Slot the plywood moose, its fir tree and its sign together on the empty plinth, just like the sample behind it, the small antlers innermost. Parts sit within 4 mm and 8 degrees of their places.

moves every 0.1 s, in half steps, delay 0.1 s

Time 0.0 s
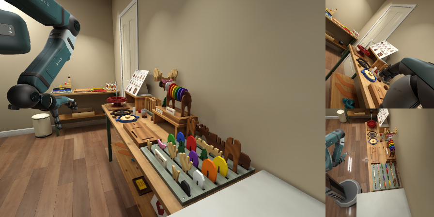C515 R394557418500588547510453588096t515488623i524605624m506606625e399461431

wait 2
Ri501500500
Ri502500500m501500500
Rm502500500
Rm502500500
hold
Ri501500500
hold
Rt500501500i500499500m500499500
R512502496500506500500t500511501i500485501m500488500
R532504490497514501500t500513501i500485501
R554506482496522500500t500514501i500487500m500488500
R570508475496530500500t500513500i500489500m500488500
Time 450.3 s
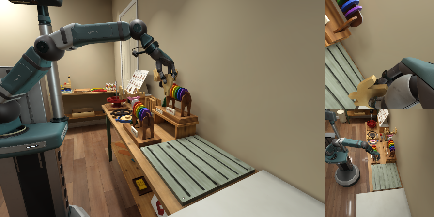C515 R504515430517594470587500549005t515537624i524556626m506556625e386486421

B441500503
B437500503
B433500503
B431500503
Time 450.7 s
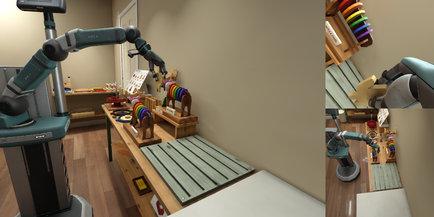C515 R493515457517594470587500549005t515537624i524556626m506556625e375486447

B430500503
B430500503
B428499503
B429499503
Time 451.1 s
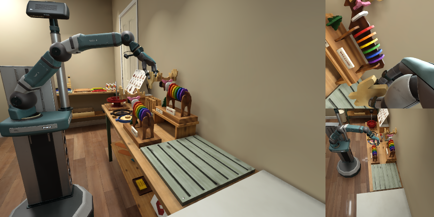C515 R481515487517594471586500550005t515537624i524556626m506556625e363486476

B431500501
B433500501
B435500502
B439500503
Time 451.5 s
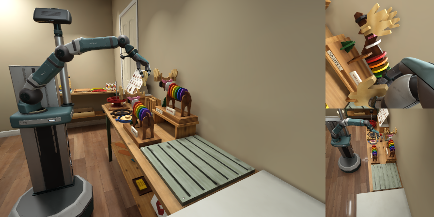C515 R469515515517594471586500551005t515537624i524556626m506556625e351486503

B444500502
B449500502
B454500502
B460500502
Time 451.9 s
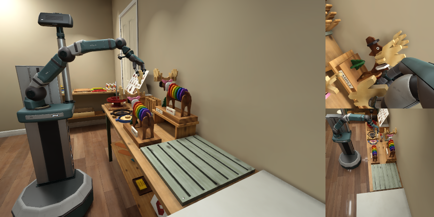C515 R459515537518594471586500551005t515537624i524556626m506556625e341486525

B466500502
B472500501
B479500501
B487500500
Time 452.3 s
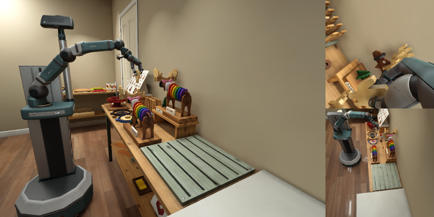C515 R454515550518594471586500552005t515537624i524556626m506556625e336486536

B494500500
hold
hold
hold
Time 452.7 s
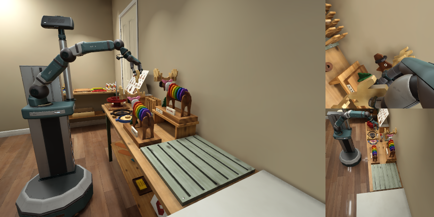C515 R453515551518594471586500552005t515537624i524556626m506556625e335486538

hold
R515514492502504496500
R532530486503506492500
R542544483505508491500
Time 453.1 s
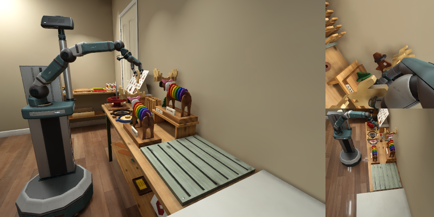C515 R457518549519594472587497550005t515537624i524556626m506556625e337487537

R542550483505508491500
R530548486503504492500
R515544492500502496500
R504524497
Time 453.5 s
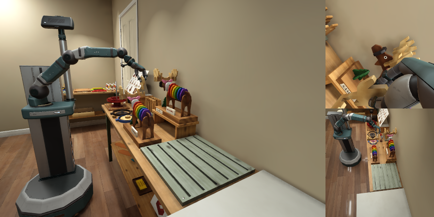C515 R464529547523594473588492546005t515537624i524556626m506556625e340490536

R500506500500500498500
Rt500510497i498493498
hold
hold
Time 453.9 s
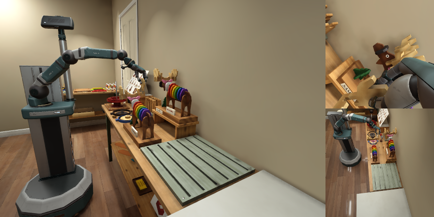C515 R464530547524593473588491546005t514536624i523556626m506556625e339489536

hold
R498502500
R498506500502502498500
R500510500
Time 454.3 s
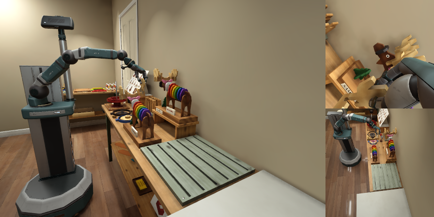C515 R464530547524593474589490545004t514536624i523555626m506556625e339489536

R498512500
R500514500
R500516500
R498522500
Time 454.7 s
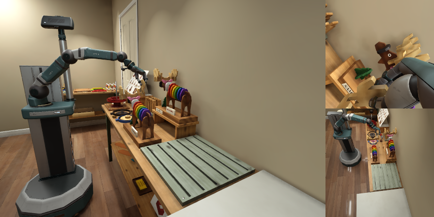C515 R464534547524594474589490545004t514536624i523555626m506556625e339489536

R498524500
R500520500
R500518500
R500518500
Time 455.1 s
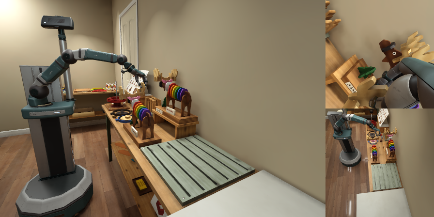C515 R464538547524594474589490545004t514536624i523555626m506557625e339488536

R498516500
hold
hold
R500500500
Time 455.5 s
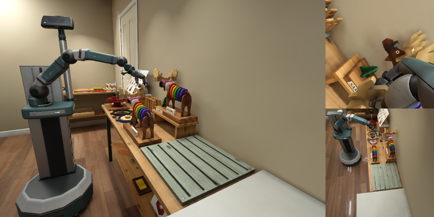C515 R463541547524594474589490545004t514536624i523555626m506556625e338488536

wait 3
Rt501508498i499496498m500496498
Rt500503499i500499499m500499499
Rt500499500i500501500m500501500
Rt500497500i500503500m500503500
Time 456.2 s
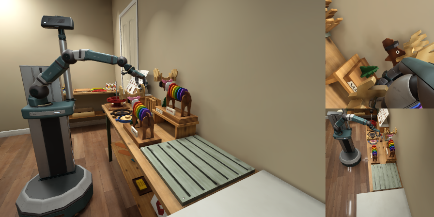C515 R464541547524594474589490545006t514536625i523556625m506557625e339489536

Rt500495500i500505500m500505500
hold
Rt501498500i500504500m500502500
Rt501500500i500502500
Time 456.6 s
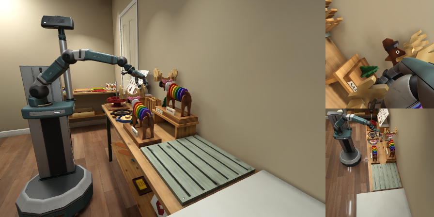C515 R463541547524594474589490545015t514531625i523561625m506562625e339489536

hold
hold
hold
hold
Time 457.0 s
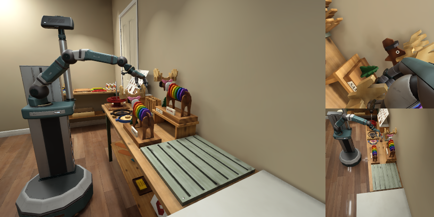C515 R463541547524594474589490545016t515531625i523562625m506562625e339489536

R500496500
R500474500
R498450500
R492428499
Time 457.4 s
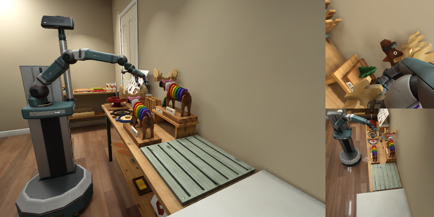C515 R463535547524594474589490545016t515531625i523562625m506562625e338488536

R482420498t500496500i500504500m500505500
R454430496
R424450492
R408466492m500501500
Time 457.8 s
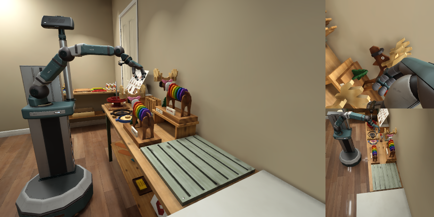C515 R454521546524593474589489545023t515528625i523566625m506566625e329480535

R406478492t501495500i500505500m500505500
R412484493t501492500i500508500m500508500
R420488492t500495500i500505500m500504500
R436492494t500488500i500512500m500511500
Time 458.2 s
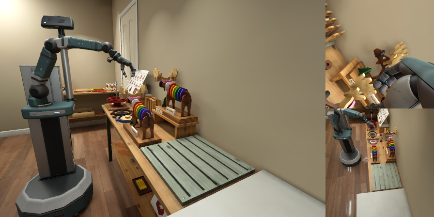C515 R435517544525593474588489545036t515522625i523572625m506573625e309470534

R454494496
R476496497
hold
hold
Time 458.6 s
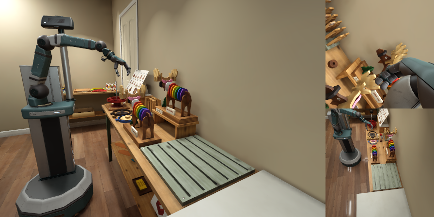C515 R428516544524593474589489545054t515512625i523582625m506581625e303468533

hold
hold
hold
hold
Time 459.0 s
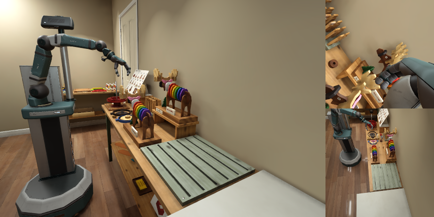C515 R428516544524594474589490545055t515512625i523582625m506582625e304468533

hold
hold
hold
hold
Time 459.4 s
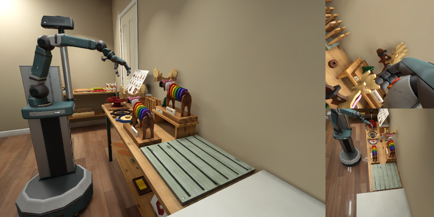C515 R429516544524594474589490545055t515512625i523582625m506582625e304468533

done
